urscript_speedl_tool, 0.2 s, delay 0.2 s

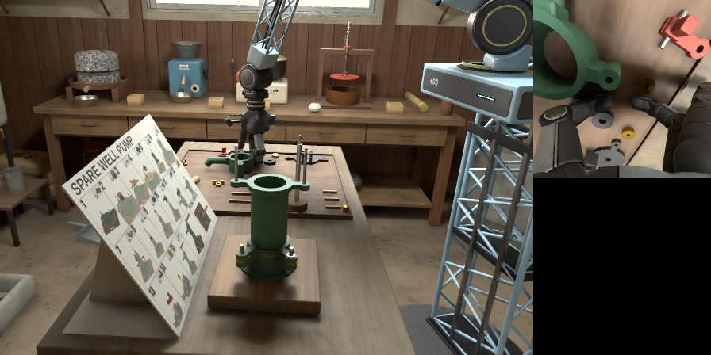R -27 501 1397, 1 100 0, -23 0 97, 25, tips 0 -25 158, 30 122 159, 0 23 160, -30 125 157. Base. Camera 1392, 1 37 93, 100 -2 0

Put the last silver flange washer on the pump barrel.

speedl(in_tool([0.000, 0.000, 0.000, 0.00, 0.00, 0.00]), a=5)
rq_move(225)
set_thumb([0.000, 0.022, -0.002])
set_index([0.000, 0.000, 0.000])
set_middle([0.000, -0.020, -0.004])
set_ring([0.000, 0.000, 0.000])
set_base([0.000, 0.000, 0.00])
